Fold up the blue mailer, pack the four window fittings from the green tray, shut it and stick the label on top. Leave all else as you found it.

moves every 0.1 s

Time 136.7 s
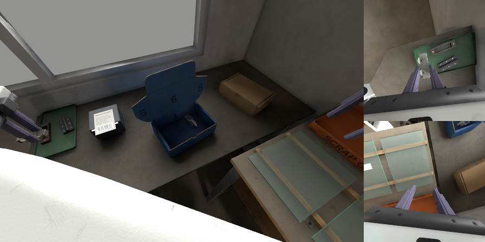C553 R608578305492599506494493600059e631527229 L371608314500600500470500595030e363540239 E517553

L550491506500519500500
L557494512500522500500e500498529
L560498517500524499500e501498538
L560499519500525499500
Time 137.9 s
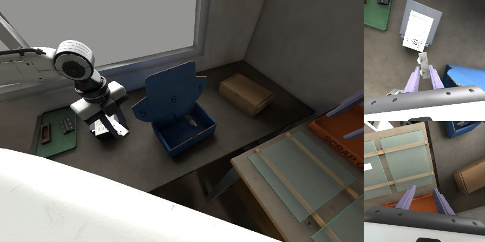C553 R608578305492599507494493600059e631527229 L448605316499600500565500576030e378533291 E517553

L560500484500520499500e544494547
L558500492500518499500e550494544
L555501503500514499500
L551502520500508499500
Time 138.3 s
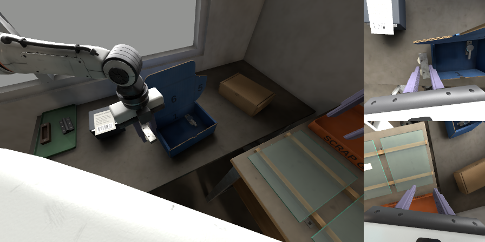C553 R608578305492599506494493600059e631527229 L474605313499600500583501556030e399530310 E517553

L547503535
L545503543
L541505543e544503515
L533513535e535505510
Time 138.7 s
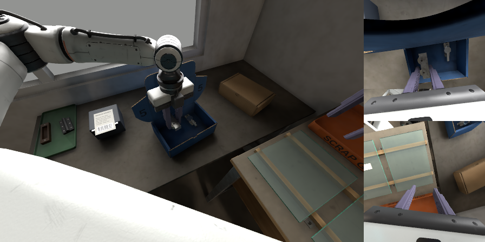C553 R608578305492599507494493600059e631527229 L494607329499600499584501554030e420531320 E517553

L522523526e525510506
L511533515
L502538507
L499536502
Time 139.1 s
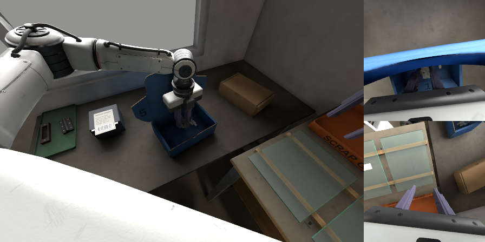C553 R608578305492599506494493600059e631527229 L500620336500600500584500554030e428538321 E517553

L499529501
L499519501500500500500
L499511501500500500510
L500504500500500500508
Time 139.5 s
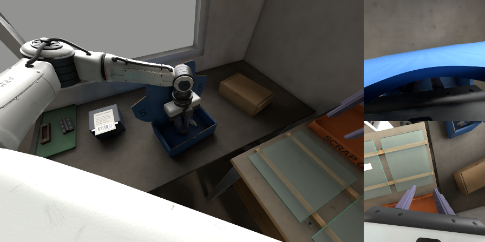C553 R608578305492599507494493600059e631527229 L500630336500600500584500554030e429543321 E517553

L500501500
hold
hold
hold
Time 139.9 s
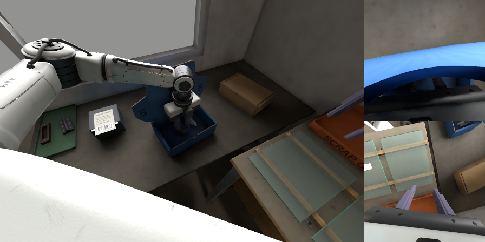C553 R608578305492599506494493600059e631527229 L500630336500600500584500554038e429543321 E517553

hold
hold
L500489500
L499476499e495485500
L498461498e492477500
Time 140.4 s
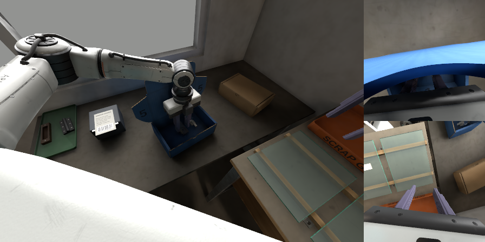C553 R608579305492599507494493600059e631527229 L500624336500600500584500554038e428541321 E517553

L495452495e489475498
L485458484
L473470473
L462484462
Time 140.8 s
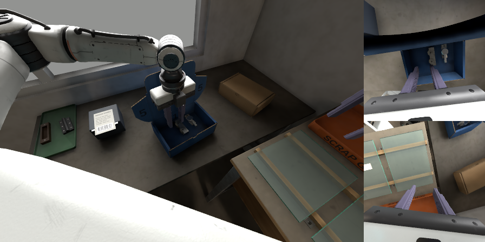C553 R608578305492599506494493600059e631527229 L491606327500600501584499554038e419531319 E517553

L455493456499499500503
L451497459499498500500e452496477
L447499467499495501515
L442500480499485501500
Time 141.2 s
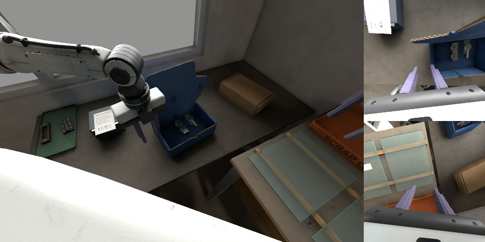C553 R608578305492599507494493600059e631527229 L469605311501600501580499559051e397530309 E517553

L437500492499475501525
L434501500499471501500
L433501505499471501510
L432501508499473501500
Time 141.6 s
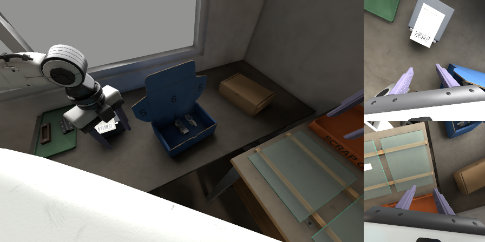C553 R608578305492599507494493600059e631527229 L441605311501600500549500587076e374534284 E517553

L432501511500475501510
L433502512500477501500
L433502513500478501510
L433501514500478501500e493507463
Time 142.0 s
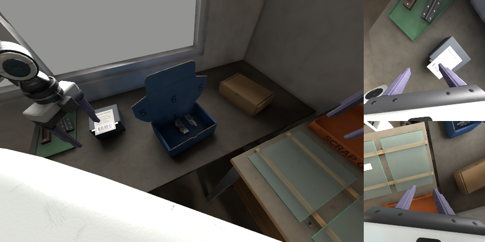C553 R608578305492599507494493600059e631527229 L412605317501600500516500599096e364537260 E517553

L433501514500478501509e496507471
L433502514500479501500e498507479
L433502514500479501510
L433502514500478501500
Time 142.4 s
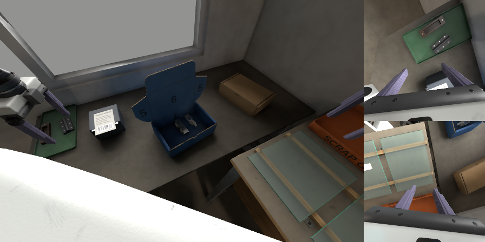C553 R608578305492599507494493600059e631527229 L383606322501600500483500599115e363539250 E517553

L433501514500478502509
L434502514500479502500
L438506513500480501504
L451517511500484501500e502500514
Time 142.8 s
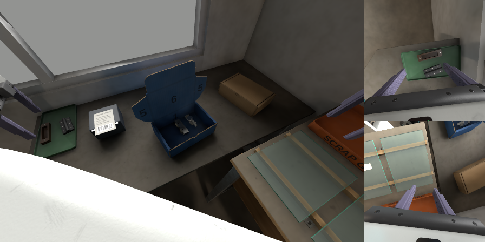C553 R608578305492599507494493600059e631527229 L355608328502600499454501589128e363538253 E517553

L465527508500489502500e502501513
L481529505501495502500e501500510
L493525502e501500504
L498514501
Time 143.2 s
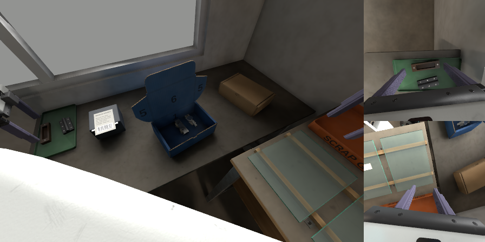C553 R608578305492599507494493600059e631527229 L349619329500600500448501585128e364538257 E517553

hold
hold
L500500500
L500502500
L501513501
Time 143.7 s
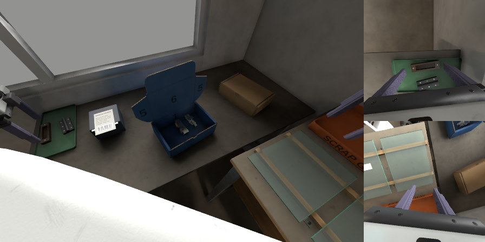C553 R608578305492599506494493600059e631527229 L348620329500600500448500585128e364538257 E517553

L502523502
L501524502
L500519501
L500510500
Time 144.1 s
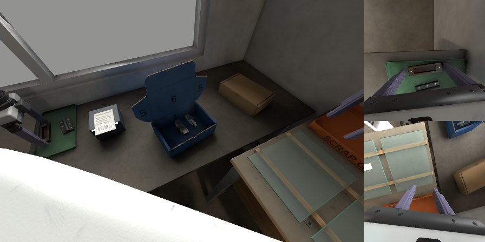C553 R608578305492599506494493600059e631527229 L349629330500600500448500585128e365538260 E517553

L500503500
hold
L500500500500500500460
L500500500500500500460
L500500500500500500460
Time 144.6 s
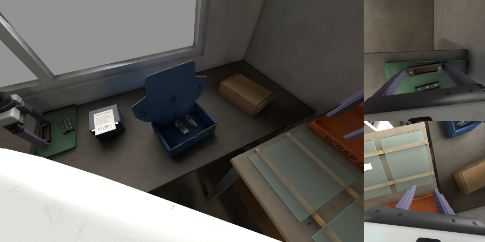C553 R608578305492599506494493600059e631527229 L349630330500600500448500585127e365538261 E517553

hold
L500500500500500500460
L500500500500500500490
L500499500500500500490
L500493500500500500490
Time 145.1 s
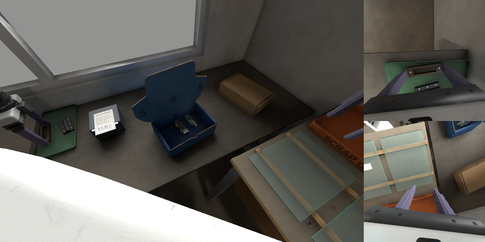C553 R608578305492599506494493600059e631527229 L349630330500600500448500585111e365538261 E517553

L500484500
L500472500
L501462500
L500460500
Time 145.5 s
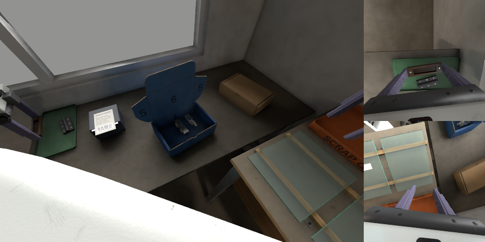C553 R608578305492599506494493600059e631527229 L349616330500600500448500585111e364538257 E517553

L500466500
L500480500
hold
hold
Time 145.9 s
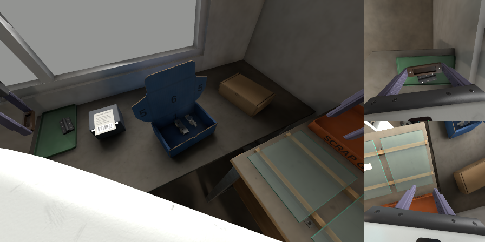C553 R608578305492599506494493600059e631527229 L349609330500600500448500585111e364538256 E517553

hold
L500500500
hold
L505498499500502500500e500503498
L514496497500505500500e499504495
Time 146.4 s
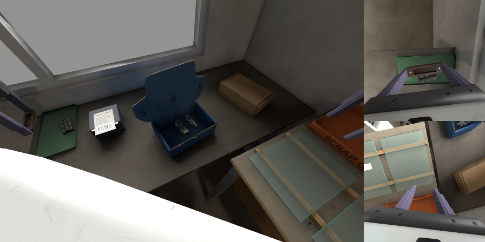C553 R608578305492599506494493600059e631527229 L351608330500600500450500587111e364538256 E517553

L529494494500510500500e499504490
L545492491500515500500
L555492491500519499500
L561495493499522499500
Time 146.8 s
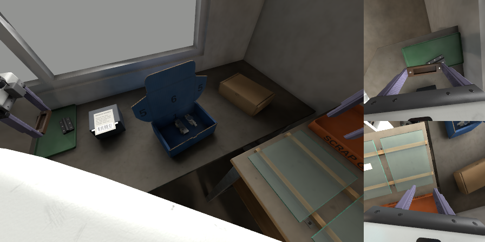C553 R608578305492599506494493600059e631527229 L371605326499600501472499596111e363539251 E517553

L564498495499523499500
L564499496499523499500
L564500496500524499500
L564500495500524499500
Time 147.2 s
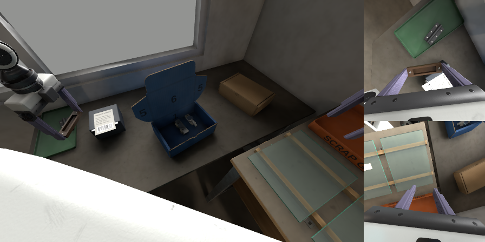C553 R608578305492599506494493600059e631527229 L399605325499600501509500600111e364537257 E517553

L563500492499522499500
L562500487499521499500
L561500483500520499500
L560500480500520499500
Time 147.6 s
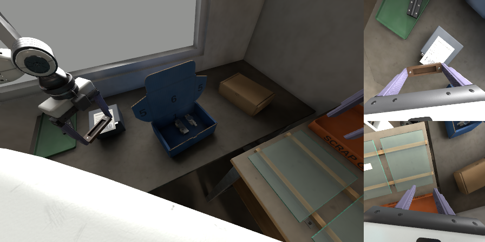C553 R608578305492599506494493600059e631527229 L426605318499600501540500592111e367536270 E517553

Re499500500 L560500479499520499500e517494541
L560500479499519499500e524492547
L560499479500519499500e532491550
L560500478500519499500e540492552
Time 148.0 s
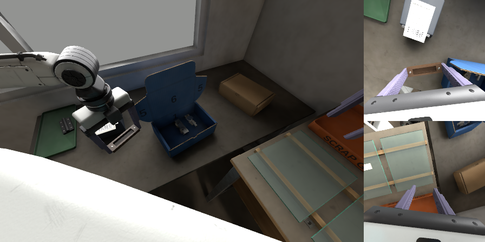C553 R608578305492599506494493600059e631527229 L453605309499600500565500576111e378533290 E517553

L560500480500519499500e549492552
L560500482499519499500e555492548
L558501491499516499500e559494541
L556501506500511499500
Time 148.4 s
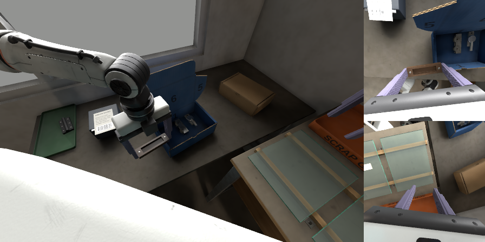C553 R608578305492599506494493600059e630527229 L478605303499600500582501557111e401529312 E517553

L553501522500506499500
L550503534
L549503541
L548504543e542501509
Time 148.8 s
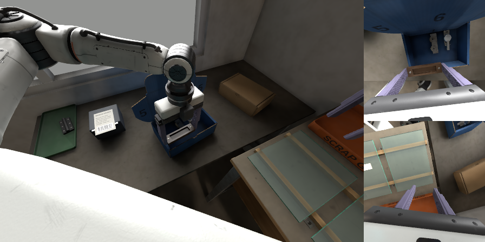C553 R608578305492599506494493600059e631526229 L500607318499600499584502554111e424530320 E517553

L541509538
L531517530
L519527520
L508537510
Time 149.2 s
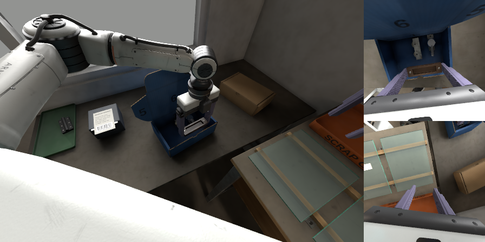C553 R608577305492599507494493600059e630526229 L512615328499600499584501554111e438533322 E517553

L502538504
L499533502
L499524502
L499515501
